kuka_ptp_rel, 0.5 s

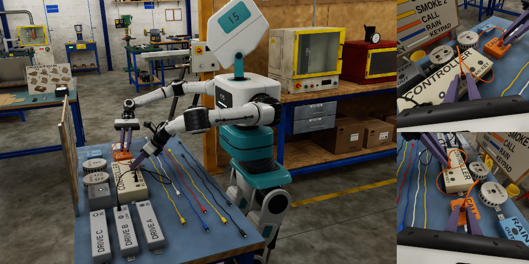R joints 78 60 -91 66 135 -63 -80, 573 -315 62, 24 66 -71, 94 -34 0, 20. L joints 96 14 -113 100 44 -48 79, 553 -77 73, 59 -38 -71, -54 -84 0, 20. Torso joints 383. Base. Camera 659 1348 720, -26 -90 -34, -95 29 -4

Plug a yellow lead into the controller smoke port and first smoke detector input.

R: PTP_REL {A1 14.54, A2 3.81, A3 -4.16, A4 5.52, A5 -8.68, A6 -9.41, A7 9.58}
R: GRIP(19.0)
L: PTP_REL {A1 14.44, A2 4.64, A3 2.36, A4 6.92, A5 25.55, A6 -4.34, A7 -17.46}
